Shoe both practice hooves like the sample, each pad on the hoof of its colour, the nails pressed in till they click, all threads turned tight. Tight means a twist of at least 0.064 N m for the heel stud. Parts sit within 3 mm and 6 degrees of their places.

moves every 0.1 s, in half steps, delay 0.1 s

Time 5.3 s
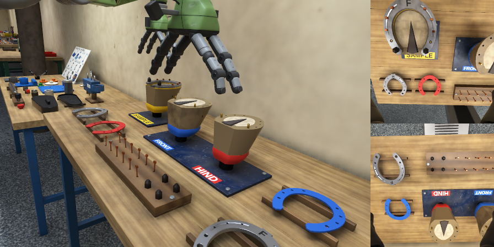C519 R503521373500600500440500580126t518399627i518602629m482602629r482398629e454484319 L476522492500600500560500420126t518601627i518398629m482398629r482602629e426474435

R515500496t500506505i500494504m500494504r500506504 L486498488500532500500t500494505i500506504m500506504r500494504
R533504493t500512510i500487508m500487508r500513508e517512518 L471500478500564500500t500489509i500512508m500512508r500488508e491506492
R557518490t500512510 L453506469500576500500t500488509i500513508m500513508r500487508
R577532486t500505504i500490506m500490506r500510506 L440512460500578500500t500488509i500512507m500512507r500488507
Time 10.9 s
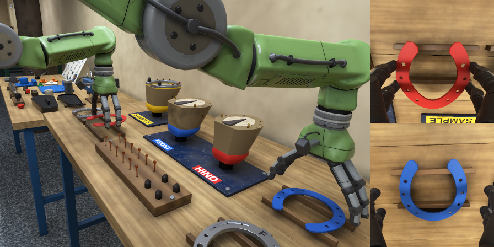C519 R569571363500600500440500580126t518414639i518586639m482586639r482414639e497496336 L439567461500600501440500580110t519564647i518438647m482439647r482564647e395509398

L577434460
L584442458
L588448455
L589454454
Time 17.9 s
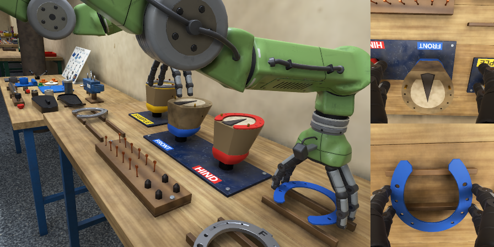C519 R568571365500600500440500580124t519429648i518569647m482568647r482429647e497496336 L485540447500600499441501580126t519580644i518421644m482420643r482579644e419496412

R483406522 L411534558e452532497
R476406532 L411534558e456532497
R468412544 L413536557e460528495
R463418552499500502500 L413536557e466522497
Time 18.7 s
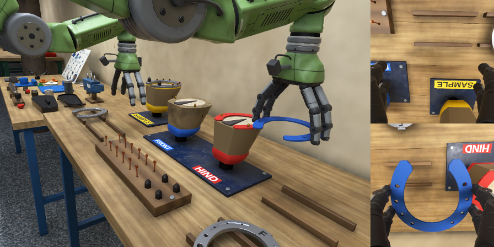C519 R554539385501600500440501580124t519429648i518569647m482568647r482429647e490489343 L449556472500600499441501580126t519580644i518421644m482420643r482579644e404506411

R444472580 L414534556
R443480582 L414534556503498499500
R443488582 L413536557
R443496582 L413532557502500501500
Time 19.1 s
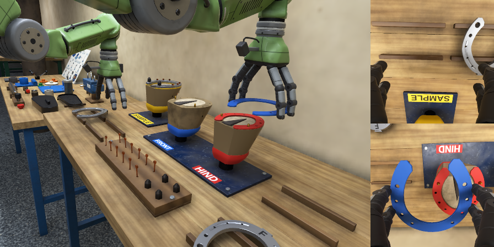C519 R542534402500600499440501580124t519429648i518569647m482568647r482429647e487487351 L431563484500600499440501580126t519580644i518421644m482420643r482579644e401508413

R443502582 L413530557
R443506582 L413528557
R441510581 L423522550
R441514581 L442512536
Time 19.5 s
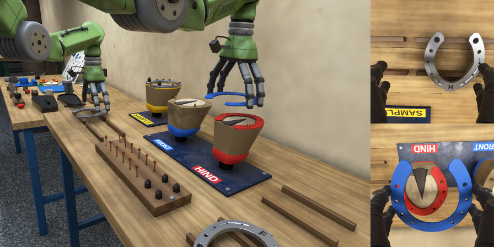C519 R530536420500600499440501580124t519429648i518569647m482568647r482429647e485487360 L413570495500600499440501580126t519580644i518421644m482420643r482579644e399509420

R444516580e486488546 L463506523
R445518579 L478502514
R445518579t498520504i501468504m501469504r501535505 L489500505
R445518579i501468504m501469504r501535505
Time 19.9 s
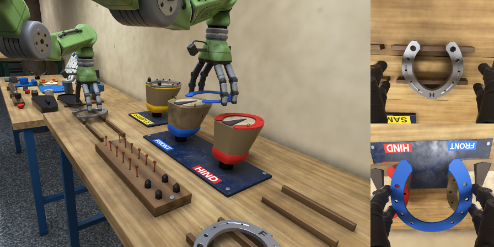C519 R518540438500600499440501580124t519429648i518568647m482568647r482430647e482484370 L407571499500600499440501580126t519580644i518421644m482420643r482579644e398509423

R448516574i501468504m501468504r501535505
R454514561i501468504m501468504r501534504
R468508544i501468504m501468504r501534504
R479504527i501468504m501468504r501535505 L499496497
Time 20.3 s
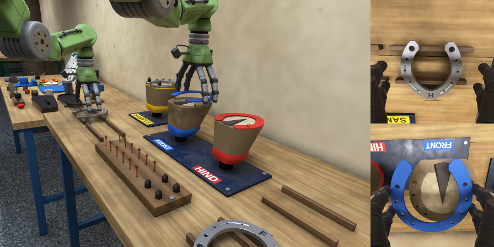C519 R509543452500600499440501580124t519429647i518569647m482568647r482430647e480480380 L407571499500600499440500580126t519580644i518421644m482420643r482579644e398509423

R488502514i501467504m501468504r501534505 L499496497
Ri501467504m501468504r501534505
R499498497i501467504m501468504r501535505
Ri501468504m501468504r501535505
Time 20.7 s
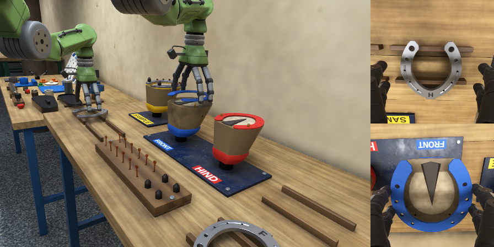C519 R507544454500600499440500580124t519429647i518569647m482568647r482430647e479479382 L407571499500600499440500580126t519580644i518421644m482420643r482579644e398509423

Ri501468504m501468504r501535505
Ri501468504m501468504r501535505
Ri501468504m501468504r501535505
R501498496i502467504m502468504r501535505 L501498496
R502498494i502467504m502468504r502535505 L502498494
Ri502467504m502468504r502535505
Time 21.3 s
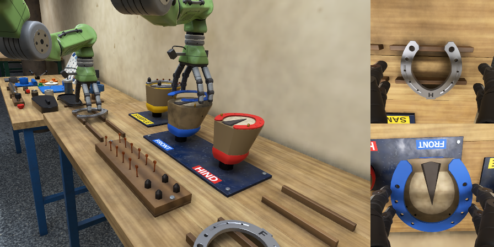C519 R507544454500600500440500580124t519429647i518569647m482568647r482430647e479480382 L407571499500600499440500580126t519580644i518421644m482420643r482579644e398509423

Ri502468504m502468504r502535505
Ri502468504m502468504r502535505
Ri502467504m502468504r502535505
R500502500i502467504m502468504r502535505
R499506502501500503500i502467504m502468504r502535505
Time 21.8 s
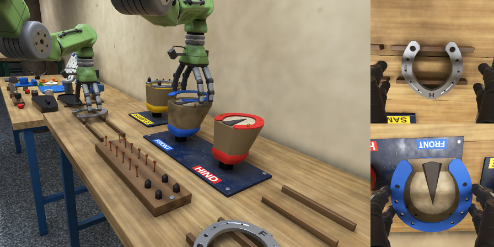C519 R507544454500600500440500580124t519429647i518569647m482568647r482430647e479480382 L407571499500600499440500580126t519580644i518421644m482420643r482579644e398509422

R500510500i502468504m502468504r502535505
R501510498i502468504m502468504r502535505
R501512496i502467504m502468504r502535505
R498512496500500500500i502467504m502468504r502535505
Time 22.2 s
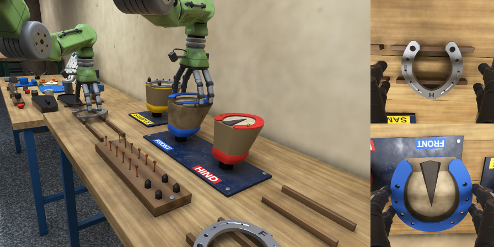C519 R508547454499600500440500580124t519429647i518569647m482568647r482430647e480479382 L407571499500600499440500580126t519580644i518421644m482420643r482579644e398509422

R498512496i502467504m502469504r502535505
R499510497i502468504m502469504r502535505
R501508496i502468504m502469504r502535505
R499506497i502468504m502469504r502535505 L501498498
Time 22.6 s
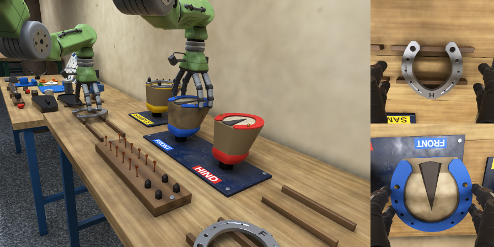C519 R507549454499600500440500580124t519429647i518569647m482568647r482429647e480480383 L407571499500600499440500580126t519580644i518421644m482420643r482579644e398509422

R499508497i502468504m502468504r502535505
Ri502468504m502469504r502535505
Ri502468504m502469504r502535505
Ri502468504m502469504r502535505
Rt499515504i501476504m501477504r501526505 L500500500t500495503i500503502m500503502r500497502
R501504496t499505501i500492502m500492502r500509502 L500510500t500493503i500505503m500505503r500495503
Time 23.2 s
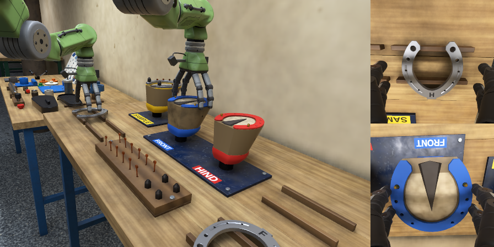C519 R507549454499600500441500580124t519428647i518569647m482568647r482429647e480479383 L407571499500600500440500580126t519579644i518421644m482421644r482579644e398509423

R501502496t500499500i500501500m500501500r500499500 L500522500i500506503m500505503r500494503
R499500497t500499500m500501500r500499500 L501530498501500498500i500507501m500506502r500493502
Rt500498500i500502500m500501500r500499500 L499528497i500506500m500506501r500494501
R499496494t500499500i500502501m500502501r500499501 L498520496t500499500i500504500m500505500r500495500
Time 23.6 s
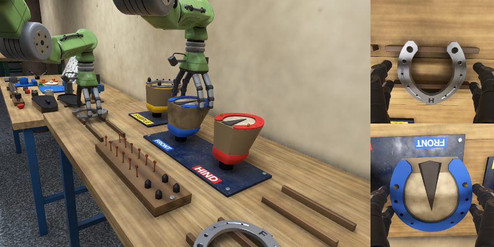C519 R508549455499600499440500580126t519425647i518571647m482571647r482426646e480480383 L408577500500600500440501580126t519573647i518430647m482428647r482571647e398510423

R499492494t500495497i500506498m500506498r500495498 L499512497t500498500i500504500m500504500r500496500
R499480494t500490494i500511494m500512494r500490495 Lt500496500i500505500m500504500r500496500
R499466490t500489493i500513492m500513492r500489493 L499500497t500496500m500505500r500496500
R503452466 Lt500496500i500499500m500504500r500496500
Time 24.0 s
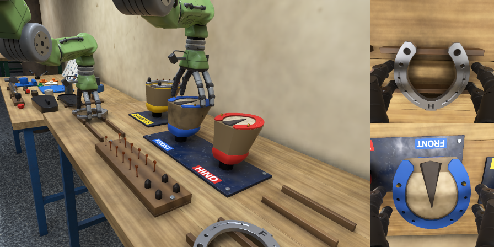C519 R508545454499600500440499580126t519417641i518581642m482581642r482418642e480480382 L407579499501600500440500580119t519569647i518434647m482434647r482566647e398510423

R509444436 Lt500496500m500504500r500496500
R512456410 Lt500496500m500499500r500501500
R514478394 Lt500496500m500499500
R515500387 Lt500499500m500501500r500499500
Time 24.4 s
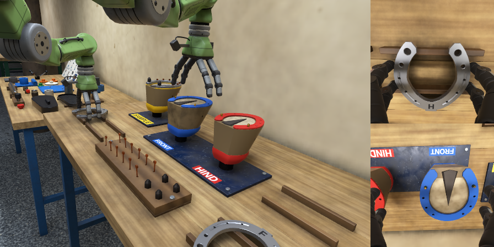C519 R510537438499600501440499580126t519413639i518586639m482586639r482414639e478486368 L407579499501600500440500580116t519564647i518432647m482434647r482565647e398510423

R516510390 Lt500494501i500512502m500513502r500487502
R516520393 L501498498t500486503i500524504m500525503r500475503
R515526395 Lt500479503i500532503m500533502r500468502
R515532395498500499500 L499492497t500480502i500529503
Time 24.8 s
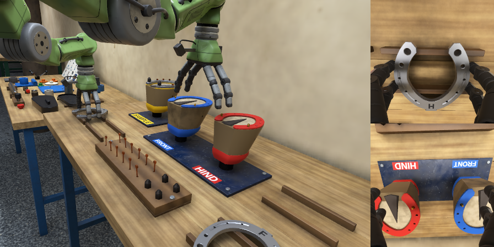C519 R514540415499600501440499580126t519413639i518586639m482586639r482414639e474493351 L407579499501600500440500580110t519563648i518436648m482437647r482562647e398510423

R515536392 L499482497
R514538394e472518431 L501468498
R514538396 L506452494i500529502e501496498
R516540397 L520428485e506500492
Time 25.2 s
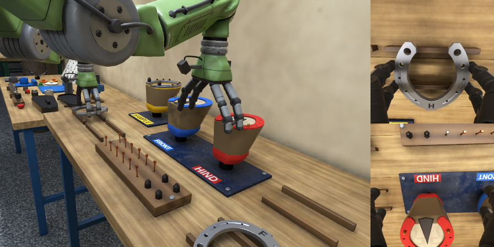C519 R517548394499600501440499580126t519413639i518586639m482586639r482414639e468498335 L408573499500600500440500580110t519562648i518436648m482437647r482562647e398509422

R516544397 L535412473
R516542397 L552408465
R514542396 L562422455
R515540399 L569432450
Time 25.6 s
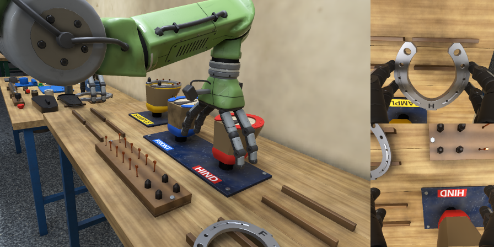C519 R520557373499600501440499580126t519413639i518586639m482586639r482414639e461502325 L418556492500600501440500580110t519562648i518436648m482437647r482562647e400507418

R514540401e466502472 L576440448e507488490
R514540401 L583450445
R513540398 L584458443
R516536397 L586464440
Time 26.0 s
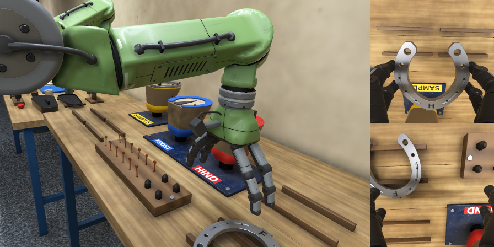C519 R524565352499600501440499580126t519413639i518586639m482586639r482414639e454503320 L434546481500600501440499580110t519562648i518436648m482437647r482562647e403504414

R514532401 L587470438
R510522420 L589474439
R506514444 L589478439
R505506465 L590482438
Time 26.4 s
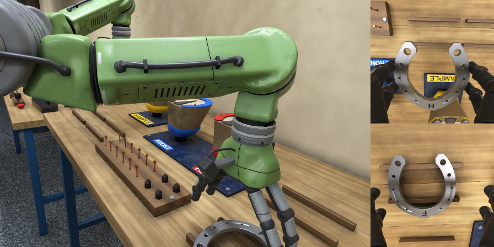C519 R526570335499600501440499580126t519413639i518586639m482586639r482414639e451504319 L453541469500600501440499580110t519562648i518436648m482437647r482562647e406500412

R503502478 L590486438
L589488439
R499500497 L587492438
L587494438
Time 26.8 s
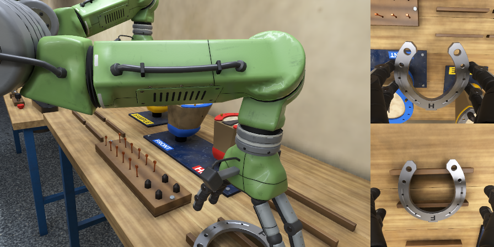C519 R527571332499600500440500580126t519413639i518586639m482586639r482414639e451504320 L472539456500600500440499580110t519562648i518436648m482437647r482562647e413497412

L587494438
L587496438
L587498438
L587500438
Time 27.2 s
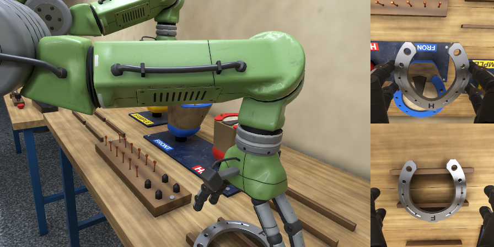C519 R527571332499600500440500580126t519413639i518586639m482586639r482414639e451504320 L491539443499600500440499580110t519562648i518436648m482437647r482562647e423494412

L589500439
L587502438
L587502438
L586502440499498497500t498481501i501529502m501532501r501470501
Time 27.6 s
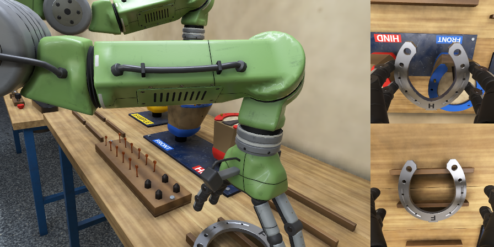C519 R527571332499600500440500580126t519413639i518586639m482586639r482414639e451504319 L510540431499600500440499580110t519562648i518436648m482437647r482562647e437490410

L586502440i501529502m501532501r501470501
L586502440i501529502m501532501r501469501
Re502498501 L585502441t499481502i501529502m501532502r501469501e576470484
L574502451i501529502m501532502r501469501
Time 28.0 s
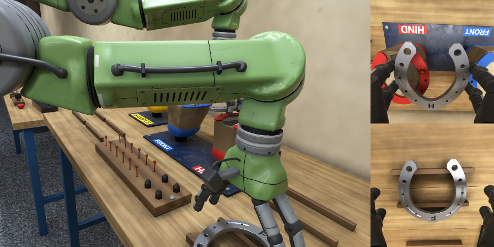C519 R527571332499600500440500580126t519413639i518586639m482586639r482414639e451504319 L528542418499600500439499580110t518562647i518436648m482437647r482562647e452484407

L558500460i501529502m501532502r501469501
L537498474i501529502m501532502r501469501
L522498486i501529502m501532502r501470501
L508498496i501529502m501532502r501470501
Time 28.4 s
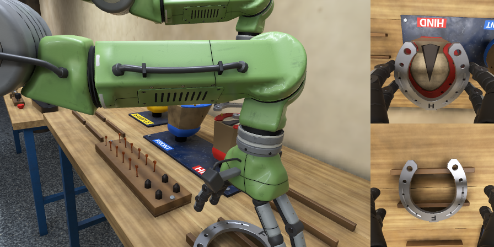C519 R527571332499600500440500580126t519413639i518586639m482586639r482414639e451504319 L538543412499600500439500580110t518562647i518436648m482437647r482562647e461478405

Li501529502m501532501r501469501
Li501529502m501532501r501469501
L497494501i501529502m501532502r501469501
Li501529502m501532502r501469501
